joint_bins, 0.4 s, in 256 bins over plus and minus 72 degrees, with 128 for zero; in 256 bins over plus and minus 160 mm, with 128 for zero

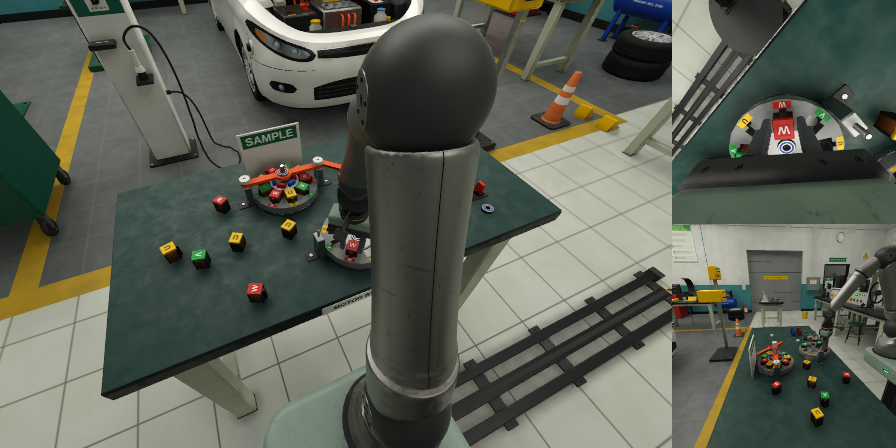R joints 10 16 -6 130 3 34 22, 400 -101 66, 0 0 -100, 65 76 0, 36. Torso joints 503. Camera 4 119 671, 60 -26 -76, -40 -91 0

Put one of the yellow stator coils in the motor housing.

119 117 130 117 125 150 139 85 128
